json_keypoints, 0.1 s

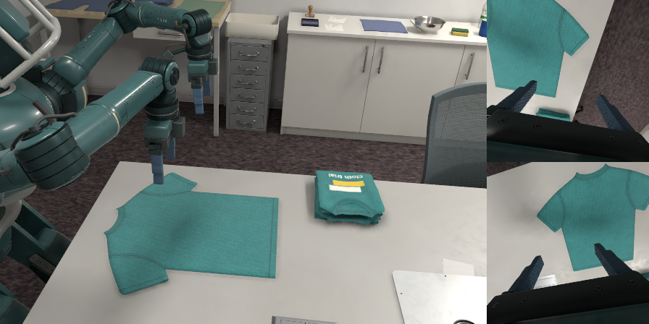R 405 -26 1004, 0 0 -100, 0 100 0, 95. L 432 307 1015, 7 0 -100, 0 100 0, 110. Base. Camera 648 -914 1559, -7 86 -51, 99 10 3
{"right": {"points": [405.0, -26.4, 1123.8, 405.3, -83.7, 1003.8, 405.1, 30.9, 1003.8]}, "left": {"points": [422.9, 306.2, 1134.9, 431.5, 371.5, 1015.4, 431.6, 241.5, 1015.0]}, "base": [0.0, 0.0, 0.000]}

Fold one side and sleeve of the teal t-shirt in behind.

{"right": {"points": [392.6, -42.8, 1094.8, 393.1, -98.5, 974.8, 392.2, 12.8, 974.8]}, "left": {"points": [448.7, 290.9, 1119.4, 466.4, 356.0, 1000.8, 467.6, 226.0, 1000.8]}, "base": [-0.1, 0.0, 0.000]}
